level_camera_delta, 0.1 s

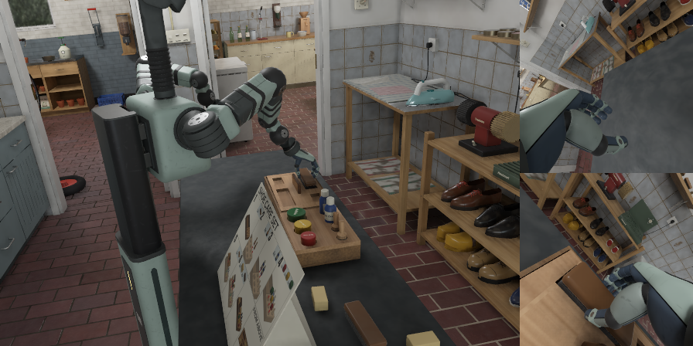R 125 639 1468, 0 100 0, 99 0 16, 37, tips 13 12 105, 17 62 105, 4 62 105, -11 62 102. L -164 525 1698, 0 100 0, -67 0 -74, 41, tips 13 -13 105, 17 -66 105, 3 -66 106, -10 -66 102. Base. Camera 728, -3 39 92, 100 8 0

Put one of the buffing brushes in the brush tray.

R500500500500500500504t500497500i500502500m500502500r500503500 L500500500500500500501t500501500i500500500m500500500r500501500 B500500500
